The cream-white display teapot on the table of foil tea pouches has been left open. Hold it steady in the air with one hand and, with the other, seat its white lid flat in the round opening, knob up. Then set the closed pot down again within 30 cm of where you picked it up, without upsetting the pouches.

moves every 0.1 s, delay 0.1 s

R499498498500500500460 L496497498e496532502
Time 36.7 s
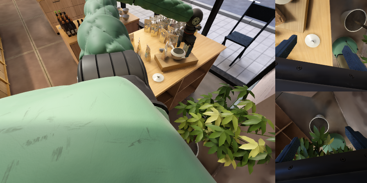C554 R689633315500600500529500404110e625625216 L577630432499600500530500405110e456535424

R496498513502500500460e505487510 Le497536503
R491498536506499501460e504481522
R487495552508497501460e498479535 L496499498
R484494556508496500467e493482542 L493503498499499500500
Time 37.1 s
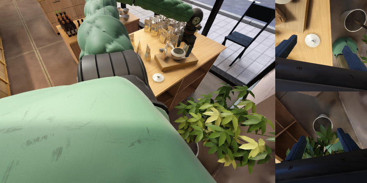C554 R687633326499600505529505405064e626622219 L577630432499600500530500405110e455536424

R483488554507495499500 L491504498498498501500
R483484552506493498500e494476540 L489506497497497503500
R482481551506491497500e501468535 L488508496497496504500
R481480548506491497500e500467533 L487508496497496503500
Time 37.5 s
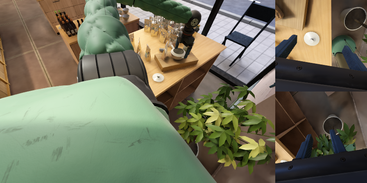C554 R681628349500599514538513408042e623615233 L574633432496600496534497406110e455536423

R479480549506491497500e499465533 L487509496496496503500
R477482548506491497500e496466534 L487510497496495504500
R476482548506491496500e490471536 L486512497496495505500
R473481549507490496500e485475539 L485511498496495505500
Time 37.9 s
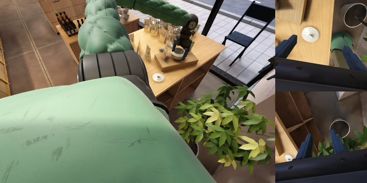C554 R672621370502598522551518416042e624604243 L570639431491599490541494409110e456539424

R471483545507490496500 L484512498496495505500
R468483543507489495500 L483512498496494505500
R464484542507488494500e486478529 L482514497496494505500
R462484540508488493500e489478525 L482514497495494506500
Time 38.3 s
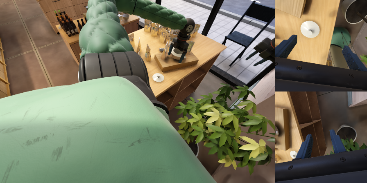C554 R659615390504595531564521426042e619598254 L566645431485597482549492413110e455545423

R460486535508488493500e487485522 L482515497495493507500
R454488532508487493500e488489519 L482517498495493507500
R451490526508487492500e493491512 L481518499496493507500
R449492520508486491500e492500509 L482518498496493508500
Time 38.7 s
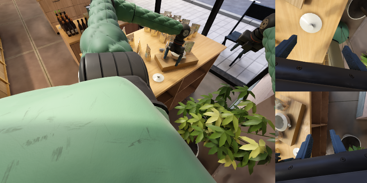C554 R642610405507590542579521442042e616593260 L560653430477594473558491419110e454556423

R446494512508486491500e491509506 L482517497495493509500
R444496505508487491500 L482518497495493509500
R444499498508488490500 L483516499496493508500
R445502492507489490500 L483516498497494508500
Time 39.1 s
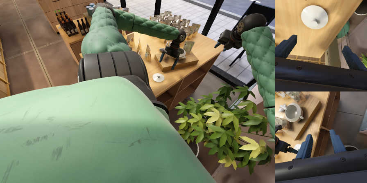C554 R619609410510584554591514460042e616597258 L553662430469588464567493426110e453569422

R446503487506489491500 L484515498497494508500
R447504483506490491500e498516492 L485514499497495508500
R453506481505491492500 L487513499497495506500
R461506482504493494500 L490510499498496505500
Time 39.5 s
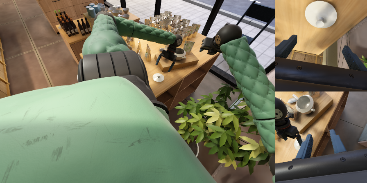C554 R597611405513577563597504475042e616606253 L548669430462582457573497432110e453577420

R476503487502496496500 L493504499499498503500
R501498499500500500500 L500497498500500499500
L502493499501501498500
hold
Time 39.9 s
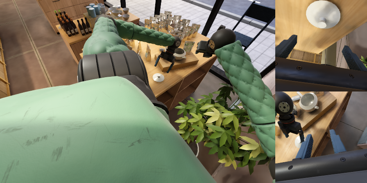C554 R593611403513575565598502478042e617608251 L547670430462580455575498434110e454580420

hold
hold
hold
Re505486504
Re513473502
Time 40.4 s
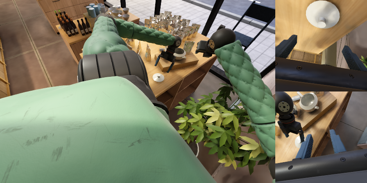C554 R593611403513575564598502478042e617608251 L547670430462581455574498433110e454579420

R499497498e515466503
Re514465503
Re512465504 L498498498
Re510466505
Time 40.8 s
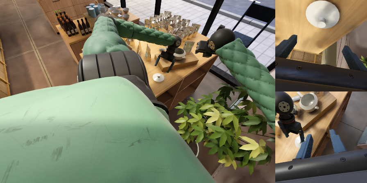C554 R593611403513575565598502478042e624595249 L547670429462581455574498433110e453579420

Re509465504
Re507464506
Re505465506
Re503464508
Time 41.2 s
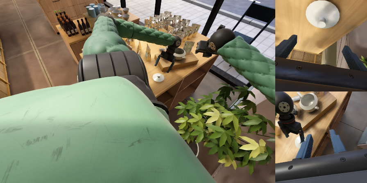C554 R593611403513575565598502478042e630580249 L547670429462581455574498433110e453579420

Re501464509
Re500464508
Re498470508
Re496481509
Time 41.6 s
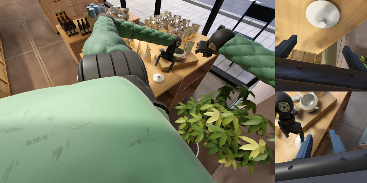C554 R593611403513575565598502478042e633564249 L547670429462581455574498433110e453579420

hold
R499499498
hold
hold
